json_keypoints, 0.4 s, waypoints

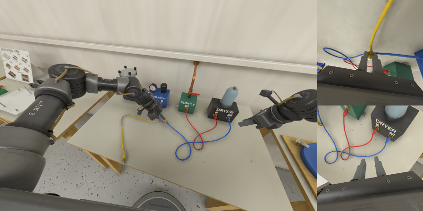R 473 -354 1031, 36 24 -90, 56 -83 0, 26. L 549 27 902, -3 -55 -83, 100 -5 1, 15. Base. Camera 132 8 1432, 71 8 -70, 11 -99 0
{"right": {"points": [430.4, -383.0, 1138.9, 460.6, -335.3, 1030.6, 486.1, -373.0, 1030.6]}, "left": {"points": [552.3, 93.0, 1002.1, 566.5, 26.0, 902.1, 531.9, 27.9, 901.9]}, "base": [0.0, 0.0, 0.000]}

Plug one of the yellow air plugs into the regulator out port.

{"right": {"points": [430.2, -382.5, 1139.2, 460.3, -334.9, 1030.8, 485.8, -372.6, 1030.9]}, "left": {"points": [582.6, 249.5, 1025.3, 605.8, 186.2, 925.5, 586.1, 182.1, 925.5]}, "base": [-0.1, 0.0, 0.000]}
